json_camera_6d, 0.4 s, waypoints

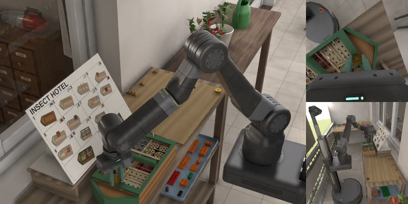R -125 263 1453, 0 82 58, -81 34 -48, 27. Base. Camera 1995, 0 -82 -58
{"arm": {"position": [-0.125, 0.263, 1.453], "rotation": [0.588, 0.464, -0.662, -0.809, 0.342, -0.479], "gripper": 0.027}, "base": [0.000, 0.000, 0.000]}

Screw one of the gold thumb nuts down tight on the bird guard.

{"arm": {"position": [-0.125, 0.263, 1.453], "rotation": [-0.214, 0.565, -0.797, -0.977, -0.118, 0.179], "gripper": 0.019}, "base": [0.000, 0.000, 0.000]}
